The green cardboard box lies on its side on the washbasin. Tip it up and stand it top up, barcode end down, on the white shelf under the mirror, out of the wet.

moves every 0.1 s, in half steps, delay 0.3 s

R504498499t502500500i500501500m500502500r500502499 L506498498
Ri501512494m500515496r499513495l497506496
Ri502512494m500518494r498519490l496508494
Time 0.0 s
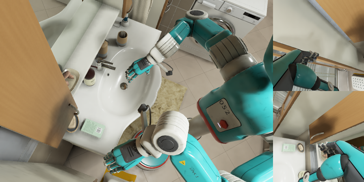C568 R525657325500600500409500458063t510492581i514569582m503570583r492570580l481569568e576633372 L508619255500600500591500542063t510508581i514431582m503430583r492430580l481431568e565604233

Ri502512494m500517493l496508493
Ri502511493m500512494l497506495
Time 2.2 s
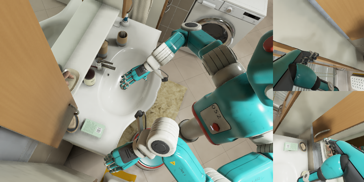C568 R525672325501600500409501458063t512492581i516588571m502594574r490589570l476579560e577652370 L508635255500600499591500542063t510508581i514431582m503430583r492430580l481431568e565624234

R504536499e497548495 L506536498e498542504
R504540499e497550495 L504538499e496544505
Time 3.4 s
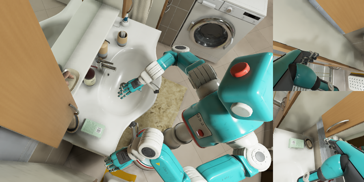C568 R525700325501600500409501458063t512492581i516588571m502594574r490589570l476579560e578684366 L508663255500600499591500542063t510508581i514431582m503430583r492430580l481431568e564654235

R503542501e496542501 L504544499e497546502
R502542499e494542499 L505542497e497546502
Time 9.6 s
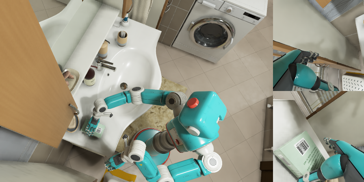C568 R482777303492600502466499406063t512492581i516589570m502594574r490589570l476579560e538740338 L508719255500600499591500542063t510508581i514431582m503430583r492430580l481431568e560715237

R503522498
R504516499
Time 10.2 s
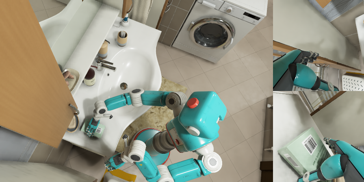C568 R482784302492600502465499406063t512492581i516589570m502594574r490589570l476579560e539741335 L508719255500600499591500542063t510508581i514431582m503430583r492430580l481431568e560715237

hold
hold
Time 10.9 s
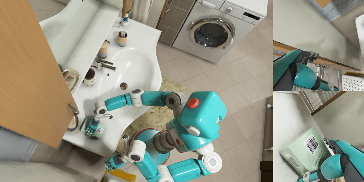C568 R482785302493600502465499406063t512494582i516586573m502590577r490586573l476579560e539741335 L508719255500600499591500542063t510508581i514431582m503430583r492430580l481431568e560715237

Rt501499500i503492505m499491504r496491504
Rt499500500i505491505m499490503r496490504
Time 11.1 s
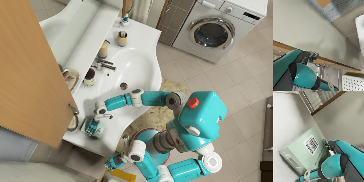C568 R482784302492600502465499406063t511497582i515584574m503585580r490583575l476579560e539741335 L508719255500600499591500542063t510508581i514431582m503430583r492430580l481431568e560715237

Rt501501500i505491504m499490503r496490503
Rt504502500i504491504m499490502r496490503
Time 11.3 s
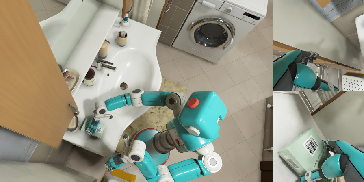C568 R482784302492600502465499406063t510496582i516582576m501580582r489580577l476579560e539741335 L508719255500600500591500542063t510508581i514431582m503430583r492430580l481431568e560715237

Ri504491504m500490502r497490503
Rt504504501i503491503m500490501r499490502
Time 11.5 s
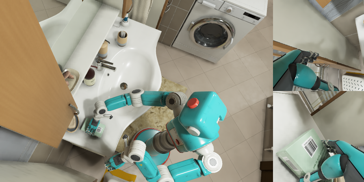C568 R482784302492600501465499406063t511492581i518579578m501576583r487576578l476579560e539741335 L508719255500600500591500542063t510508581i514431582m503430583r492430580l481431568e560715237

Rt500505501i501491503m501490501r502492502
R504498499
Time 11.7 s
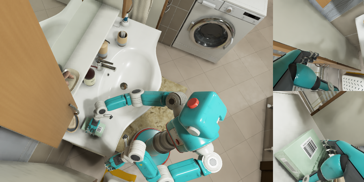C568 R482784302492600501465499406063t513491580i519576579m500573584r485572579l476579560e539741335 L508719255500600499591500542063t510508581i514431582m503430583r492430580l481431568e560715237

R504488499
R506478501
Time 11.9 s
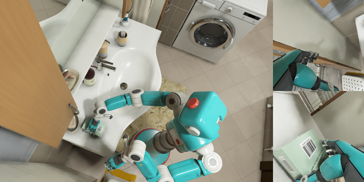C568 R482784302492600501465499406063t516489579i520574580m501570585r484568580l476579560e539741335 L508719255500600499591500542063t510508581i514431582m503430583r492430580l481431568e560715237

R504466499m501490501
R504458499
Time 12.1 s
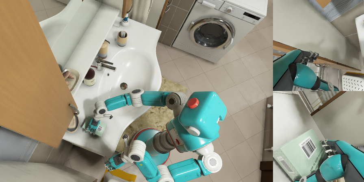C568 R482784302492600501465499406063t516488579i520572581m501568585r485567581l476579560e539741335 L508719255500600499591500542063t510508581i514431582m503430583r492430580l481431568e560715237

R504460499
R506470498i500494502
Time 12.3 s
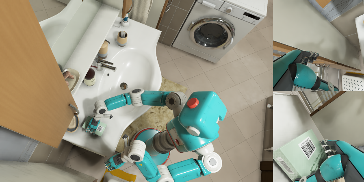C568 R482782302493600502465499406063t516488579i520571581m501568585r485567581l476579560e539740337 L508719255500600499591500542063t510508581i514431582m503430583r492430580l481431568e560715237

R504482499m500491500
R504492499i501493502
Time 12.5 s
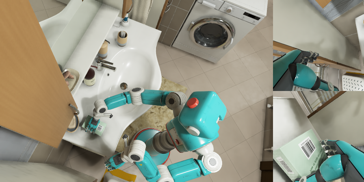C568 R482777303492600502465499406063t516488579i520571581m502568585r486567581l476579560e538740338 L508719255500600499591500542063t510508581i514431582m503430583r492430580l481431568e560715237

hold
hold
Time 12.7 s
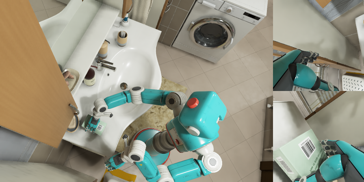C568 R482775302492600502465499406063t516488579i520571581m502567585r486567581l476579560e538739338 L508719255500600499591500542063t510508581i514431582m503430583r492430580l481431568e560715237

R509482503501494504500
R514464510501488509500
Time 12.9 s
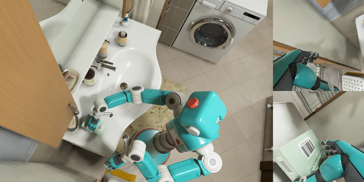C568 R482775302493600502465499406063t516488579i521571581m501567585r486567581l476579560e538739339 L508719255500600499591500542063t510508581i514431582m503430583r492430580l481431568e560715237

R519444518503484512500
R525428524504480517500
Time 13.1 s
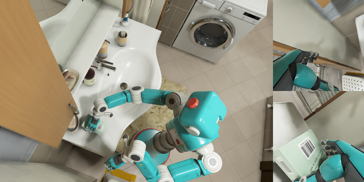C568 R482773303491600502466499406063t516488579i521571581m501567585r486567581l476579560e539739339 L508719255500600500591500542063t510508581i514431582m503430583r492430580l481431568e560715237

R528414532506478520500
R529406536508478523500
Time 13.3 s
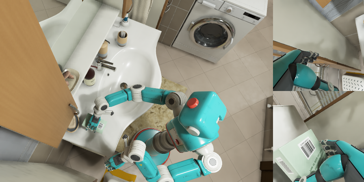C568 R484768305487599502472498404063t516488579i521571581m502567585r486567581l476579560e539738343 L508719255500600499591500542063t510508581i514431582m503430583r492430580l481431568e560715237

R528404539508478526500
R527406540508480526500
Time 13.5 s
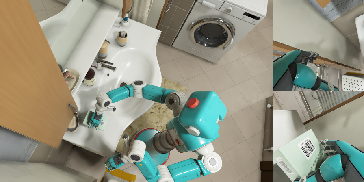C568 R486759308479598503480499402063t516488579i521571581m502567585r486567581l476579560e541735349 L508719255500600499591500542063t510508581i514431582m503430583r492430580l481431568e560715237

R526406543509484528500
R524408547509488528500
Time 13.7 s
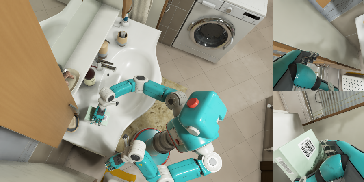C568 R488749312470595504488500401063t516488579i521571581m502567585r486567581l476579560e542731354 L508719255500600499591500542063t510508581i514431582m503430583r492430580l481431568e560715237

R522408548508490531500
R520410549508492531500
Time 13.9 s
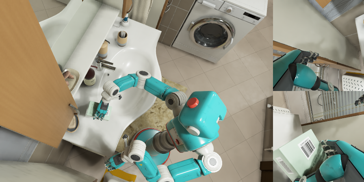C568 R491739317460592505494503400063t516488579i521571581m502567585r486567581l476579560e544726359 L508719255500600499591500542063t510508581i514431582m503430583r492430580l481431568e560715237

R518412553508494531500
R516412557509496532500
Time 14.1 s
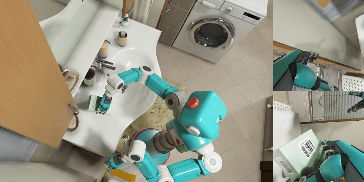C568 R492729322450586506498505400063t517488579i521571581m502567585r486567581l476579560e547721363 L508719255500600499591500542063t510508581i514431582m503430583r492430580l481431568e560715237

R514414558510500534500
R511418560509502535500
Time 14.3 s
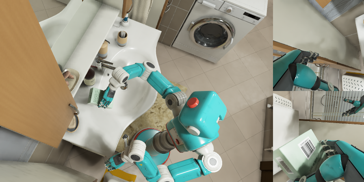C568 R493719328441580507500508400063t517488579i521571581m502567585r486567581l476579560e549717366 L508719255500600500591500542063t510508581i514431582m503430583r492430580l481431568e560715237

R508424562509504535500
R505428562509504535500
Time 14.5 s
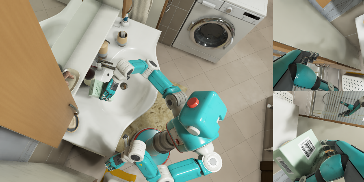C568 R494710334431572509499512401063t517488579i521571581m502567585r486567581l476579560e550716367 L508719255500600500591500542063t510508581i514431582m503430583r492430580l481431568e560715237

R499434563509506535500
R495442565507510536500
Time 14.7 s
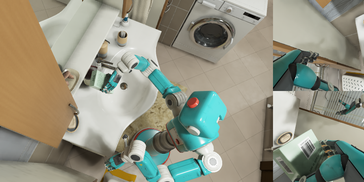C568 R495701341423562512496515401063t517488579i521571581m502567585r486567581l476579560e550715367 L508719255500600500591500542063t510508581i514431582m503430583r492430580l481431568e560715237

R491450566507512536500
R487458564506512534500
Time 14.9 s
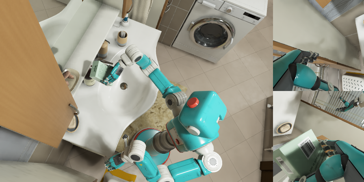C568 R494694348416551515492517402063t517488579i521571581m502567585r486567581l476579560e551714367 L508719255500600500591500542063t510508581i514431582m503430583r492430580l481431568e560715237

R481468565506512534500
R475480567505514533500
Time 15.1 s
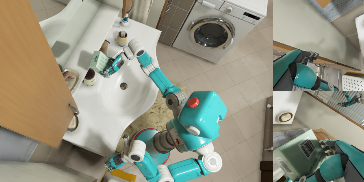C568 R493688355410539520486518403063t517488579i521571581m502567585r486567581l476579560e551713367 L508719255500600500591500542063t510508581i514431582m503430583r492430580l481431568e560715237

R468492567505516533500
R462504566502518532500
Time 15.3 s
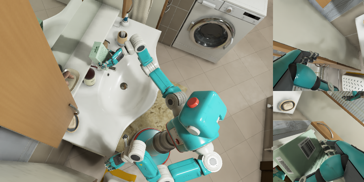C568 R490684362407527525480518404063t517488579i521571581m502567585r486567581l476579560e551714367 L508719255500600500591500542063t510508581i514431582m503430583r492430580l481431568e560715237

R459516561502516528500
R459524554501514523500
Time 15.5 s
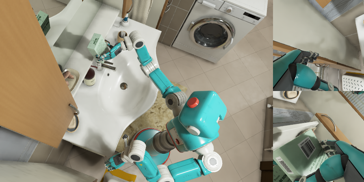C568 R486683370406516530472516405063t517488579i521571581m502567585r486567581l476579560e550715367 L508719255500600499591500542063t510508581i514431582m503430583r492430580l481431568e560715237

R464526543501512519500
R472526530500510514500
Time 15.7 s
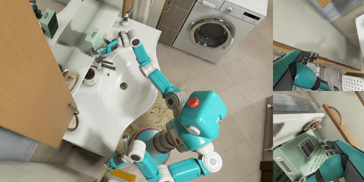C568 R481685377407506536465513407063t517488579i521571581m502567585r486567581l476579560e549717366 L508719255500600499591500542063t510508581i514431582m503430583r492430580l481431568e560715237

R482520519499508510500
R491512511
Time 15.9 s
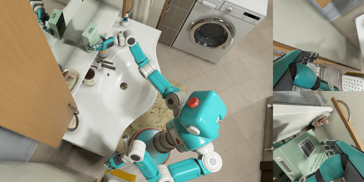C568 R477687383408499540460511409063t517488579i521571581m502567585r486567581l476579560e548718365 L508719255500600499591500542063t510508581i514431582m503430583r492430580l481431568e560715237

R498506504499502503500
hold
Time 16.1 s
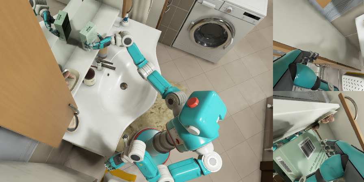C568 R474690385410495543457509410063t517488579i521571581m502567585r486567581l476579560e548719364 L508719255500600499591500542063t510508581i514431582m503430583r492430580l481431568e560715237

hold
hold
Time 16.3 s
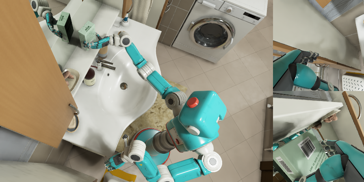C568 R473691386410495544456509411063t517488579i521571581m502567585r486567581l476579560e547719364 L508719255500600499591500542063t510508581i514431582m503430583r492430580l481431568e560715237

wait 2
R507498496
hold
R507498496
hold
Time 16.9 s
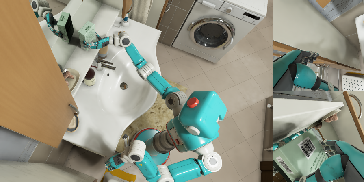C568 R473691386410495544456508411063t517488579i521571581m502567585r486567581l476579560e547720364 L508719255500600499591500542063t510508581i514431582m503430583r492430580l481431568e560715237

R505498497
R505500497
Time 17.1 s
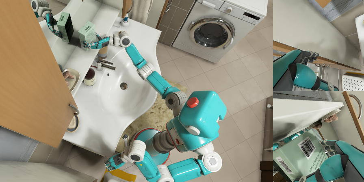C568 R474691386410495544456508411063t517488579i521571581m502567585r486567581l476579560e547720364 L508719255500600499591500542063t510508581i514431582m503430583r492430580l481431568e560715237

R505506497
R505514497
R506518498
R506520498
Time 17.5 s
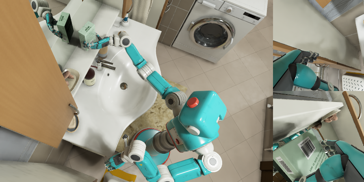C568 R473691386410495544456508411063t517488579i521571581m502567585r486567581l476579560e547720364 L508719255500600499591500542063t510508581i514431582m503430583r492430580l481431568e560715237

R505516497
R505510497
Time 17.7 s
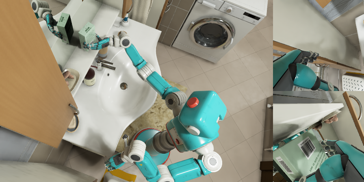C568 R473693386410495544456508411063t517488579i521571581m502567585r486567581l476579560e547722363 L508719255500600499591500542063t510508581i514431582m503430583r492430580l481431568e560715237

R506504498499500498500
hold
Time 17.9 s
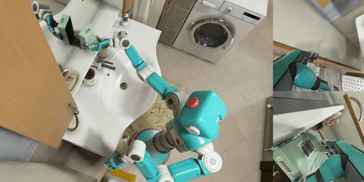C568 R474695386410495544456508411063t517488579i521571581m502567585r486567581l476579560e547724363 L508719255500600499591500542063t510508581i514431582m503430583r492430580l481431568e560715237

R503500498
hold
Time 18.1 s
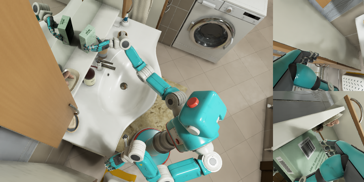C568 R474696386410495544456508411063t517488579i521571581m501567585r485567581l476579560e547724363 L508719255500600499591500542063t510508581i514431582m503430583r492430580l481431568e560715237

Rt497499500i501505497m500506499r499505499
Rt497493497i501503498m500510498r498509497
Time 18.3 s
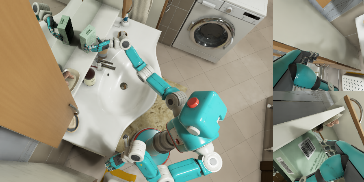C568 R474696386410495544456508411063t516488579i521571581m501567585r485567581l476579560e547724363 L508719255500600500591500542063t510508581i514431582m503430583r492430580l481431568e560715237

Ri502503498r497509497
Rt497494497i503503498m500510497r498509496
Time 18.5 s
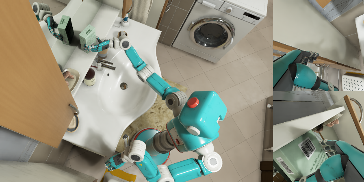C568 R474696386410495544456508411063t516488579i521571581m501567585r485567581l476579560e547724363 L508719255500600499591500542063t510508581i514431582m503430583r492430580l481431568e560715237

Rt497496498i499508496m501509496r501509496
Ri496509496m501509496r504509495
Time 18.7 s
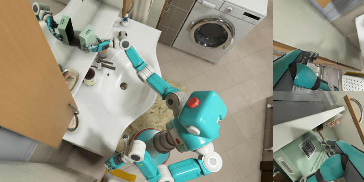C568 R474696386410496544456508411063t514484578i521574579m501574584r484572580l476579560e547724363 L508719255500600499591500542063t510508581i514431582m503430583r492430580l481431568e560715237

Ri495509495m501509495r505509495
Rt499497498i496508495m501509495r504508495
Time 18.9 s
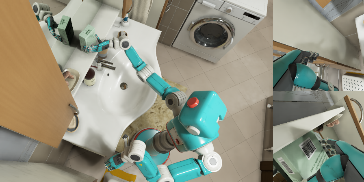C568 R473696386410496544456508411063t513481576i523575578m501579582r483577578l476579559e547724363 L508719255500600499591500542063t510508581i514431582m503430583r492430580l481431568e560715237

Rt499497498i498506495m501507495
Ri498504497m501505497
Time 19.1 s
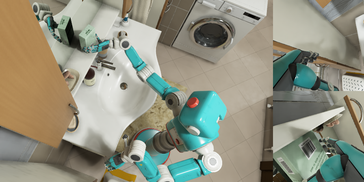C568 R474696386410496544456508411063t511482577i520582575m502585580r485583575l476579559e547724363 L508719255500600499591500542063t510508581i514431582m503430583r492430580l481431568e560715237

Rr501501499
Ri499503498
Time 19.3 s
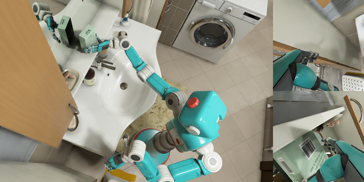C568 R474696386410496544456508411063t511481576i518587572m502590576r488589572l476579560e547724363 L508719255500600499591500542063t510508581i514431582m503430583r492430580l481431568e560715237

hold
Ri500501499
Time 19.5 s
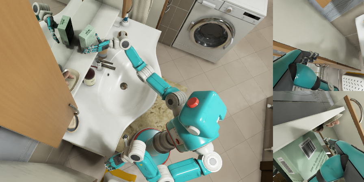C568 R474696386410496544456508411063t510480575i517589571m503594574r489590570l476579560e547724363 L508719255500600499591500542063t510508581i514431582m503430583r492430580l481431568e560715237

R514498496
R525496491
R538494485
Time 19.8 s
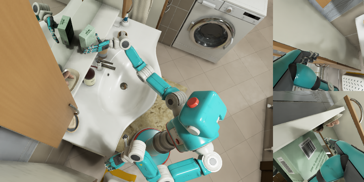C568 R474696386410496544456508411063t510480575i516589570m503594574r489590570l476579560e547724363 L508719255500600499591500542063t510508581i514431582m503430583r492430580l481431568e560715237

R549492480499498503500
R562492474
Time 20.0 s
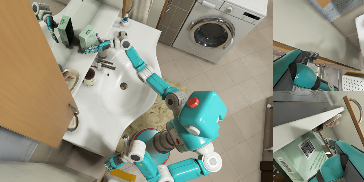C568 R476696385410496544456508411063t510480575i516589570m503594574r489590570l476579560e548725363 L508719255500600499591500542063t510508581i514431582m503430583r492430580l481431568e560715237

R568492469500500500500
R569492466
